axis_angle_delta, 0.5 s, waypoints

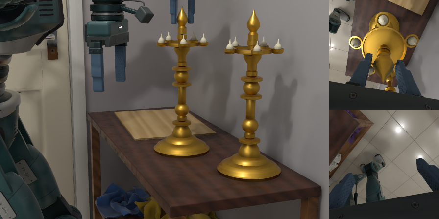R 301 -389 1020, 1 0 -100, -33 -94 -1, 110. L 494 101 1113, 0 -1 -100, 95 32 0, 42. Base. Camera 341 -1462 1199, 6 97 -22, 100 -7 0

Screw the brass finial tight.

right position: 0.0 0.0 0.0
left position: 0.0 0.0 0.0; rotation: -0.04 0.13 0.99 0.1; gripper: 2.5
base: 0.0 0.0 0.0
